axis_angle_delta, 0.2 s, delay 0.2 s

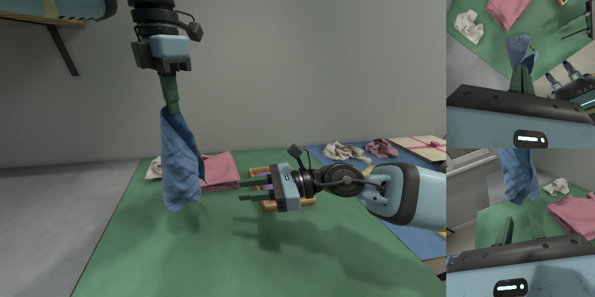R 474 -87 198, 22 92 -32, 97 -24 -1, 32. L 544 67 395, 0 1 -100, -83 -56 0, 2. Base. Head -6 34. Camera 223 -9 502, 82 -8 -56, -10 -100 0

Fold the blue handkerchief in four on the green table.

right position: 0.4 0.8 -0.1; rotation: -0.38 0.06 -0.93 8.6
left position: 0.0 0.0 0.0; rotation: -0.28 0.08 0.96 0.1; gripper: 0.0
base: 0.0 0.0 0.0
